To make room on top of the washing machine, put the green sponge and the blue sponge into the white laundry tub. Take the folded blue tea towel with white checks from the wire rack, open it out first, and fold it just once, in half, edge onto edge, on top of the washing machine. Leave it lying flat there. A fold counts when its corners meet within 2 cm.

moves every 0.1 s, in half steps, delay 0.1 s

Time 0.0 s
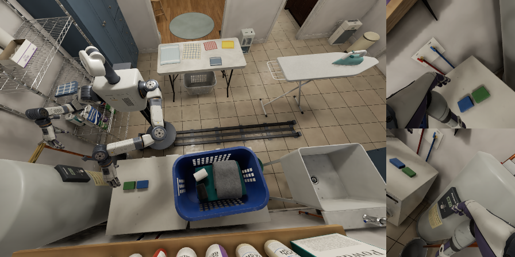C566 R255714323500600500509500400096t515488623i521606624m504606625r487607622l472604602e235725400 L365716261500600500491500600096t515512623i521394624m504394625r487393622l472396602e433694323

hold
R500496500 L500496500
R500484500e500482500 L500482500e500482500
R500466500e500466500 L500466500e500466500
R500450500e498452499 L500450500e500454500
R500444500e496448495 L502444501e498450499
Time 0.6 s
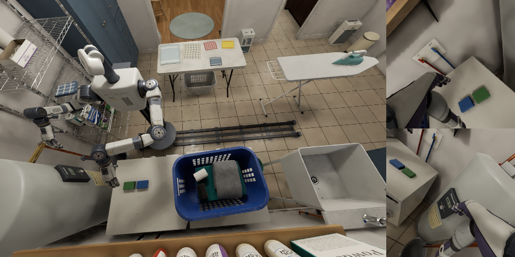C566 R255709323500600500509500400096t515488623i521606624m504606625r487607622l472604602e235719399 L365711261500600500491500600096t515512623i521394624m504394625r487393622l472396602e433688323

R500446500e496448495 L500446500e498450499
R500456500e500456500 L500454500e500454500
R500458500e502458501 L500458500e500456500
R500456500e502456501 L500456500e500454500
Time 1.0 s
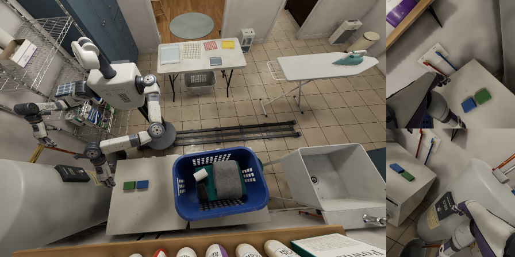C566 R255698323500600500509500400096t515488623i521606624m504606625r487607622l472604602e235709399 L365701262500600500491500600096t515512623i521394624m504394625r487393622l472396602e433678322

R500458500e502458504 L500460500e500456500
R500470500e505466507 L500470500e502464501
hold
R500498500
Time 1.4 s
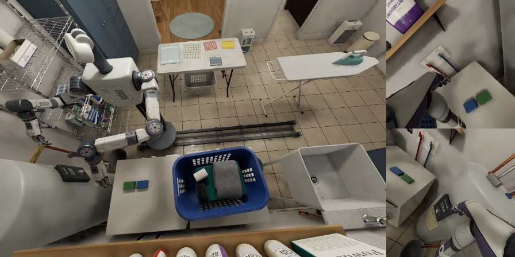C566 R255691323500600500509500400096t515488623i521606624m504606625r487607622l472604602e235703399 L365693262500600500491500600096t515512623i521394624m504394625r487393622l472396602e433672323

hold
hold
hold
hold
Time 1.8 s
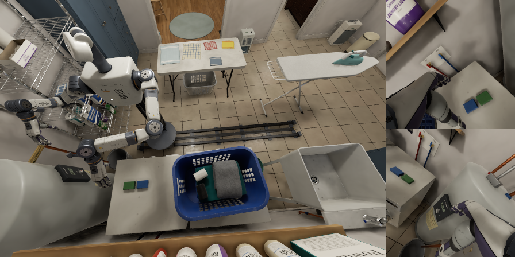C566 R255691323500600500509500400096t515488623i521606624m504606625r487607622l472604602e235703400 L365693261500600500491500600096t515512623i521394624m504394625r487393622l472396602e433671323

L505516499t500496501i500505501m500505500r500505500l500503502
L511538493
L517568487498500499500t500496501i500507501m500505500r500505500l500503502
L522588483t500494500m500505500r500505500l500504502
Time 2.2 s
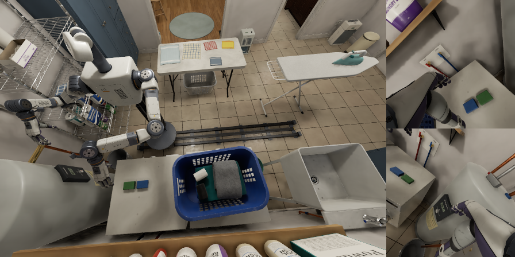C566 R255691323500600500509500400096t515488623i521606624m504606625r487607622l472604602e235703400 L367700260500600500491500600093t515508624i521400625m504399625r488398622l472399604e435675324

L525602482497500501500t500495501i500502500m500501500
L527604481t500487502i500505501m500503500e523546520
L526604483497498501500t500496501i500501500r500501500e518542520
L527602481t500491501i500504501m500504500e514540520
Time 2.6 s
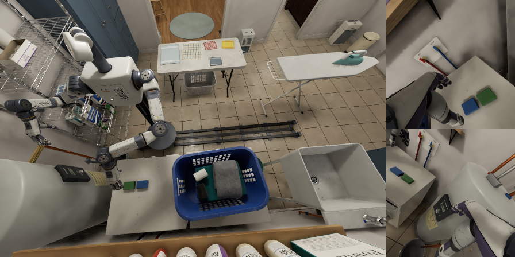C566 R255691323500600500509500400096t515488623i521606624m504606625r487607622l472604602e235703400 L372721256500600498491502600079t515498626i521405626m504402625r488402622l472402606e439685328

L527604481498500499500t500507499i500497499m500501500
R500500500 L527606481496500500500t500501500i500501500m500501500
L525604482t500506498i500498499m500499500
L526604483t500503499
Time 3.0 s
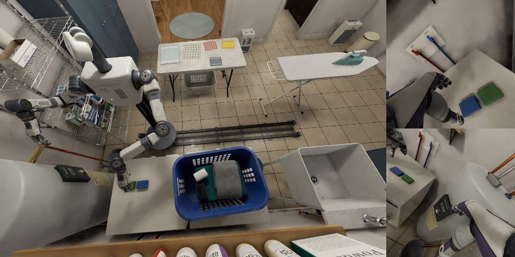C566 R255691323500600500509500400096t515488623i521606624m504606625r487607622l472604602e235703400 L377740253500600497491503600081t515500626i521405626m504404625r488402622l472402606e440692331

L525600482498500499500e491532516
L523590484i500499500e490524513
L516568489497500501500
L511546493
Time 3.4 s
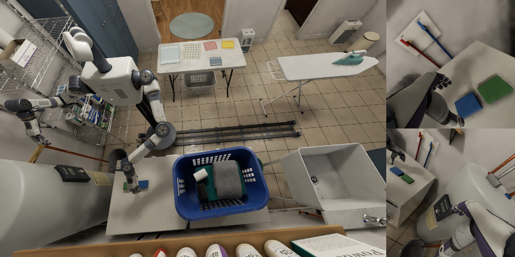C566 R255691323500600500509500400096t515488623i521606624m504606625r487607622l472604602e235703400 L382759249501600496491504599085t515503625i521403625m504403625r488402622l472402606e438699334

L506524497
hold
hold
hold
hold
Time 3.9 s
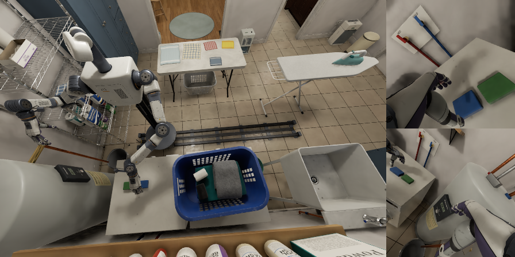C566 R255691323500600500509500400096t515488623i521606624m504606625r487607622l472604602e235703400 L383764249500600495491505599085t515503625i521403625m504403625r488402622l472402606e437701335

L501516498
L502534497
L501554498
L499564497
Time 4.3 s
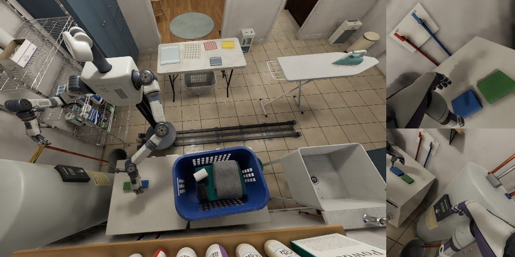C566 R255691323500600500509500400096t515488623i521606624m504606625r487607622l472604602e235703400 L383770248500600495491505599085t515503625i521403625m504403625r488402622l472402606e435703336

L500566500
L500560500498500499500
L500548500
L500536500
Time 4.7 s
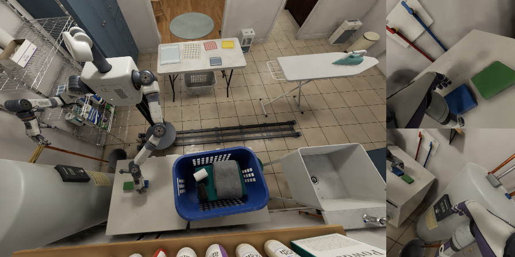C566 R255691323500600500509500400096t515488623i521606624m504606625r487607622l472604602e235703400 L383782248500600495491505599085t515503625i521403625m504403625r488402622l472402606e428707337

L500528500
L500524500
L501520498
L500518500
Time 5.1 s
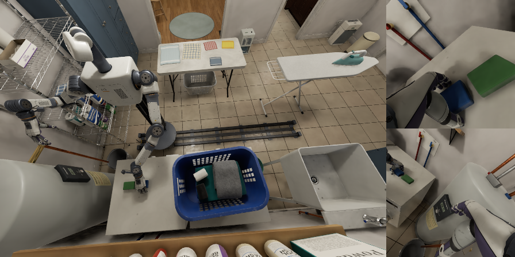C566 R255691323500600500509500400096t515488623i521606624m504606625r487607622l472604602e235703400 L383787248500600495491505599086t515504624i521403625m504403625r488402622l472402606e425708338

L501516503
hold
hold
L502500501t501494500i500506500m500506500r500506500l500502501e511496497
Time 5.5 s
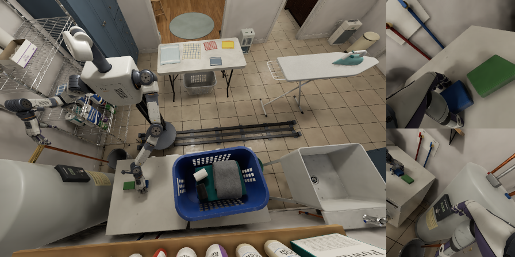C566 R255691323500600500509500400096t515488623i521606624m504606625r487607622l472604602e235703400 L383787248500600496491504599086t514504624i521403625m504403625r488402622l472402606e424708338

L503486502t501488500i500512500m500512500r500512500l501507503
L503484499t501488500i500512500m500512500r500512500l501507503
L500490500t500489500i500511500m500512500r500512500l500509502
Lt500489500i500512500m500512500r500512500l500511501
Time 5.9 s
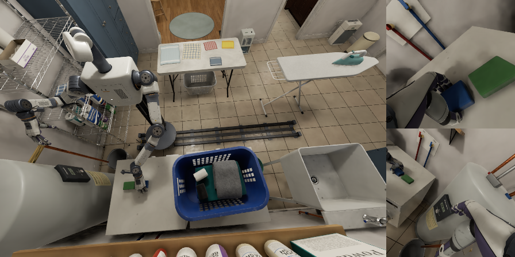C566 R255691323500600500509500400096t515488623i521606624m504606625r487607622l472604602e235703400 L383785248500600495491505599059t515491624i521417626m504417625r488416622l473410609e427707337

Lt500490500i500510500m500507500r500506500l500512500
L500500500t500490500i500505500m500505500r500505500l500506500
R502502497 Lt500499500m500501500r500507500l500508500
R515510490e493488508 Lt500495499i500504499m500503499r500508500l500507500
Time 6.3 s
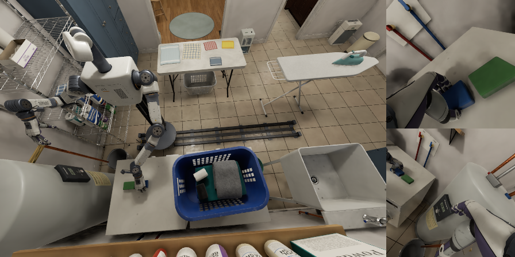C566 R255691323500600500509500400096t515488623i521606624m504606625r487607622l472604602e235703400 L383785248501600495491505599048t515486625i521423626m504423626r488423622l473421609e427707337

R531520479e486476512 L499496502t500490499i500507499m500505499
R549534464e484474504 L500480504t500487498i500507499
R565546452498502499500e485474486 L499458509t500488498i500507499m500504499r500504500l500502500
R575552444e485476470 L499430513t500488498i500507499m500505499r500505500l500503500
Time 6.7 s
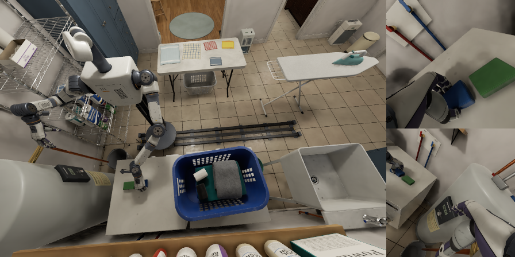C566 R264697316500600500508500400096t515488623i521606624m504606625r487607622l472604602e232697400 L383781249501600494491506599041t516483624i521427625m504426625r487429622l472428609e430706337

R579554440e487476455 L501408522i500507499l500503500
R498502496500500500500 L500516496m500505500r500504499l500503500
R498508496501500498500 L496558486t499490499i500506499r500504499
Ll500502500
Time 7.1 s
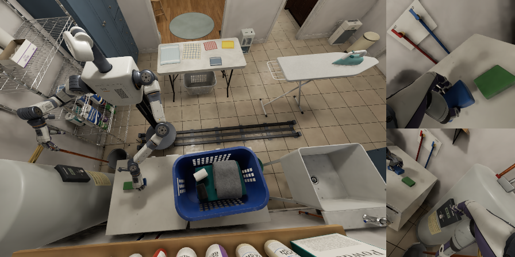C566 R266699315500600500508500400096t515488623i521606624m504606625r487607622l472604602e232697399 L383777250501600495491505599037t517481624i521430625m504429625r487431622l472431609e435704337

Lt499489499i500506499m500504499r500504500l500502500
Li500506499m500504499r500504500l500502500
L499498502t499492499r501504499l500502500
L498482503t499494499i500504500m500503500r501504499l500502500
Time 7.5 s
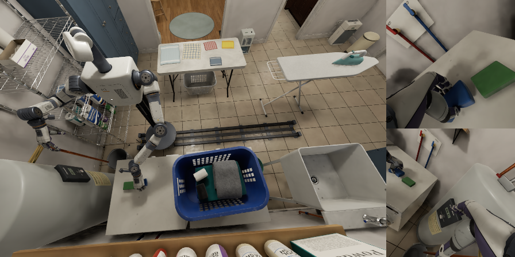C566 R266699315501600500508500400096t515488623i521606624m504606625r487607622l472604602e232697399 L383779249501600495491505599034t516480624i521432625m504431625r487433622l472434609e432706337

L499462509t499496499i500503500r500504499
L499436518t499496500
L501420531t499496500i500503500e554478499
L507422555i500502500e568480507
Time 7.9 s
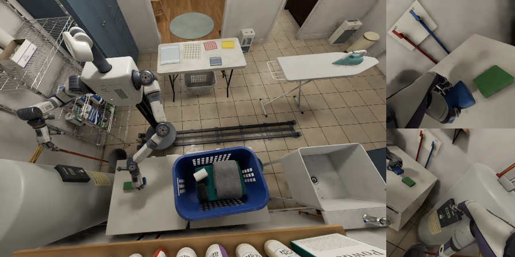C566 R266699314501600500508500400096t515488623i521606624m504606625r487607622l472604602e232697399 L383767253500600494491506599038t516484625i521431626m504432626r487435622l472435609e439704337

L515438578t499494499r501503500l500501500e574488520
L522460594503500499500
L525478603504500500500
L528490607r500503499
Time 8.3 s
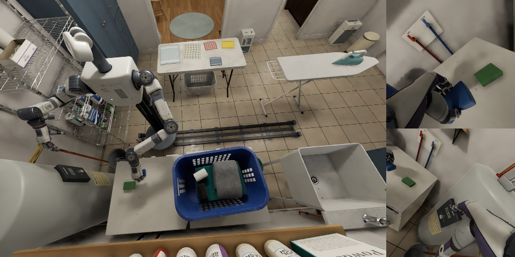C566 R266699314501600500508500400096t515488623i521606624m504606625r487607622l472604602e232697399 L387757271501600495490505599039t516485625i521431626m504431626r488435623l472436609e454703344

L528494607504500500500t499494500e563504546
L527494604e559500546
L529494605504502500500e555500548
L528494607504502500500e553500552
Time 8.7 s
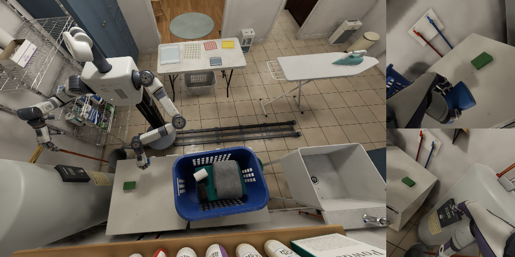C566 R266699314501600500508500400096t515488623i521606624m504606625r487607622l472604602e232697399 L393755292500600496491504600040t516486625i521431626m504432626r487436622l472436609e467704353

L528496607e549498552
L528494607504500500500e546496552
L529494605e543496553
L527494600e540494551
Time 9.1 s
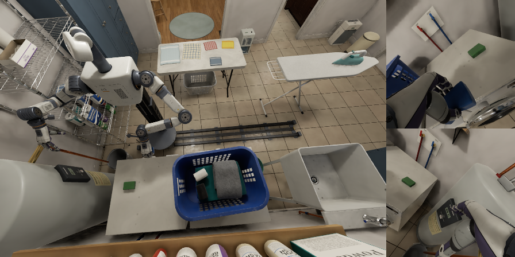C566 R266699314501600500508500400096t515488623i521606624m504606625r487607622l472604602e232697399 L399754313500600498491502600040t516486625i521431626m504432626r487436622l472436609e477703364

L525494591503500499500e535492546
L519494571
L511498548
L506500522503500499500
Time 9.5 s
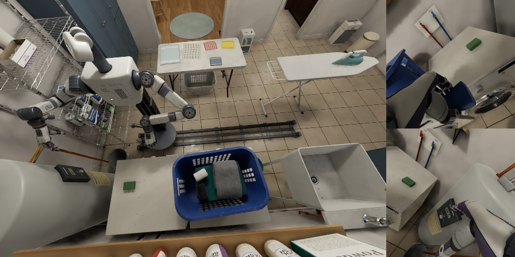C566 R266699315501600500508500400096t515488623i521606624m504606625r487607622l472604602e232697399 L403752329500600499491501600040t516486625i521431626m504432626r487436622l472436609e483702372

L501500505
hold
hold
hold
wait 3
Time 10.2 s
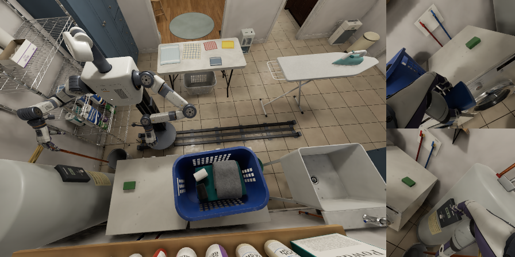C566 R266699315501600500508500400096t515488623i521606624m504606625r487607622l472604602e232697399 L403752330500600500491500600040t516486625i521431626m504432626r487436622l472436609e483702372

L498500499
R500504496501502498500
R501510491500504496500
R502516485501504494500e507512492
R503522479502506489500e512518488
R506528471504508486500e512522484
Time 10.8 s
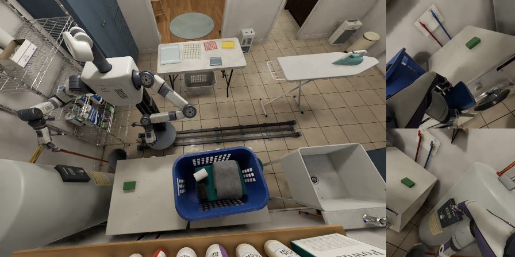C566 R267701313504600501505501400096t515488623i521606624m504606625r487607622l472604602e233699398 L403752329500600500491500600040t516486625i521431626m504432626r487436622l472436609e483702372

R510536467503510483500e516526481
R515542462504512481500e520530477 L500500500
R521548457505512480500e522532474
R529554450508512479500e526534467
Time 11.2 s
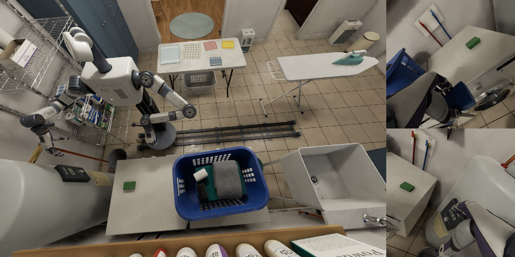C566 R269708307514599503499503400096t515488623i521606624m504606625r487607622l472604602e235703395 L403752329500600500491500600040t516486625i521431626m504432626r487436622l472436609e483702372

R537562445508512479500e529536462
R549566440508510479500e532536456
R559570439508510482500e536536451
R571572438510508483500e541534445
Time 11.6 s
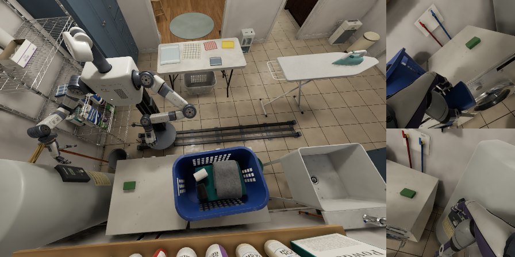C566 R277720296529595506492509401096t515488623i521606624m504606625r487607622l472604602e241710387 L403753329500600500491500600040t516486625i521431626m504432626r487436622l472436609e483702372

R583572437509506484500e544530440
R594572435510504487500e547526435
R604570438510502492500e549520432
R612568440507502495500e551514428
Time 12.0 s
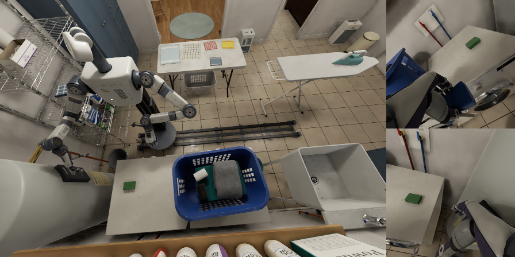C566 R296736281541590513489519402096t515488623i521606624m504606625r487607622l472604602e252717370 L403752329500600500491500600040t516486625i521431626m504432626r487436622l472436609e483702372

R616562445505500499500e551508428
R620558450503496502500e553502425
R617552455501494505500e555494426
R612546459498494511500e554488427
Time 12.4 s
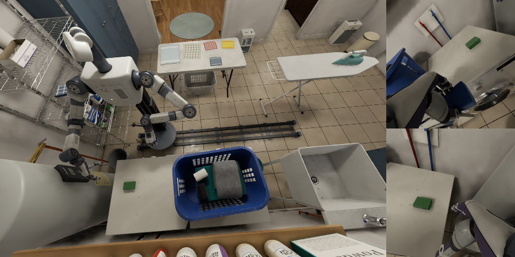C566 R320749271541590518491523403096t515488623i521606624m504606625r487607622l472604602e263717355 L403753329500600500491500600040t516486625i521431626m504432626r487436622l472436609e483702372

R604540461496494514500e553482429
R595534465493492517500e551478433
R585530466490492517500e548474438
R575524467487492518500e548470442
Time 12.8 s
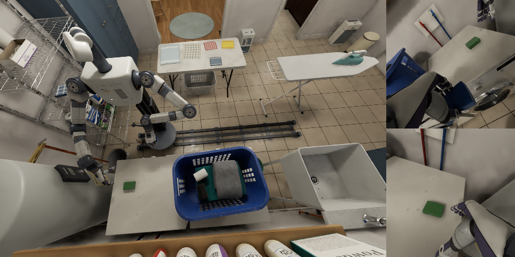C566 R340757263530594517494520402096t515488623i521606624m504606625r487607622l472604602e274713341 L403753329500600500491500600040t516486625i521431626m504432626r487436622l472436609e483702372

R561518466486492520500e545466447
R551512465486492520500e543464451
R539508465484492519500e537466457
R531502467484494519500e533468464
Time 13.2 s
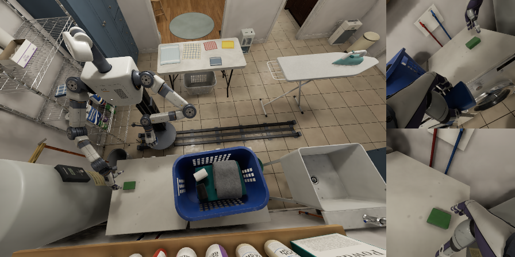C566 R351761255516598509498510401096t515488623i521606624m504606625r487607622l472604602e283706331 L403753329500600500491500600040t516486625i521431626m504432626r487436622l472436609e483702372

R524500470484494516500e530470469
R517496471485494514500e525470473
R512496475488496512500e522474478
R508494479489498510500e516480484
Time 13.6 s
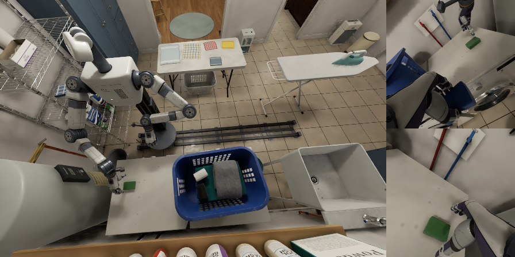C566 R355761248505600499502499400096t515488623i521606624m504606625r487607622l472604602e288700325 L403752329500600500491500600040t516486625i521431626m504432626r487436622l472436609e483702372

R506496485493498508500e512486488
R503496490495498504500e507492492
hold
hold
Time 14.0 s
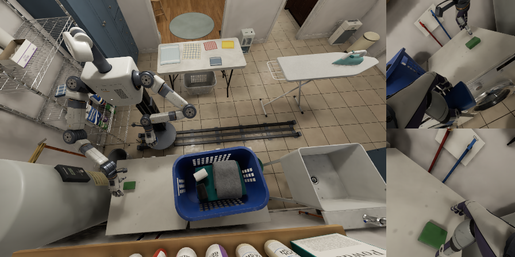C566 R356760245500600495503495400096t515488623i521606624m504606625r487607622l472604602e290698323 L403753329500600500491500600040t516486625i521431626m504432626r487436622l472436609e483702372

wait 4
R498500499
hold
hold
hold
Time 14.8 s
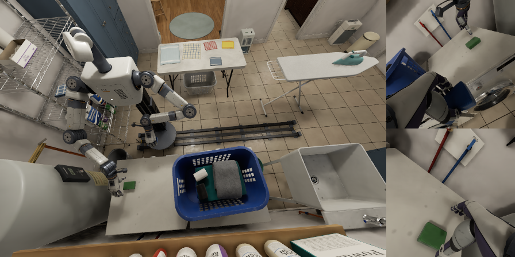C566 R356760245500600495503495400096t515488623i521606624m504606625r487607622l472604602e290698323 L403752329500600500491500600040t516486625i521431626m504432626r487436622l472436609e483702372

R497518501t500505501i500495501m500495500r500495500l500497502
R497538501
R496560502t500505501i500493501m500495500r500495500l500497502
R497570501t500505500m500495500r500495500l500496502
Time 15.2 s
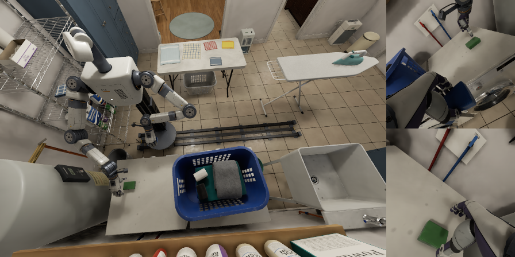C566 R355766245500600495503495400093t515493624i521600625m504601625r488602622l472601604e291701324 L403752329500600500491500600040t516486625i521431626m504432626r487436622l472436609e483702372

R497572501499500502500t500503501i500499500m500499500
R497564501t500508501i500498500m500499500
R500552500t500502500i500499500m500499500
R498544499t500506500i500498500m500498500e520508505
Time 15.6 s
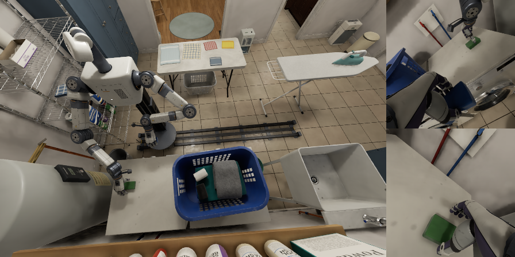C566 R355780245500600495503495400083t515500625i521596626m504599625r488598622l472598606e296706327 L403752329500600500491500600040t516486625i521431626m504432626r487436622l472436609e483702372

R500532500t500497499i500501500m500499500
R500522500i500501500m500499500
R502512501m500499500
R500504500
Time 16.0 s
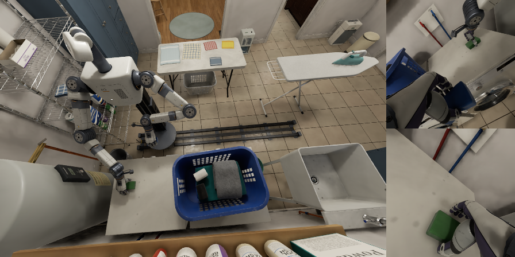C566 R355785245500600495503495400085t515498624i521597626m504598625r488598622l472598606e299707327 L403753329500600500491500600040t516486625i521431626m504432626r487436622l472436609e483702372

hold
hold
Rt500513500i500489500m500488500r500488500l501493503
hold
Rt500512500i500490500m500488500r500489500l500492503
